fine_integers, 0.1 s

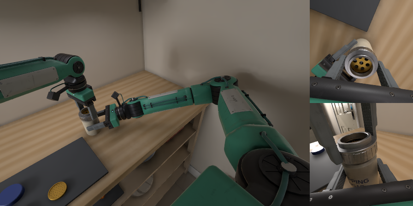R 650 -124 52, 40 90 -18, 91 -41 0, 65. L 649 -126 108, 0 -1 -100, 95 30 0, 68. Base. Camera 123 -57 504, 62 -50 -61, -63 -77 0
64977,-12438,5231,-16761,-10827,-13940,6460,64945,-12560,10782,18557,25244,-84,6847,0,0,0

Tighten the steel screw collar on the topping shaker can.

64979,-12445,4919,-16812,-10816,-13885,5504,64947,-12565,10767,18582,25232,-85,5944,2,-1,1
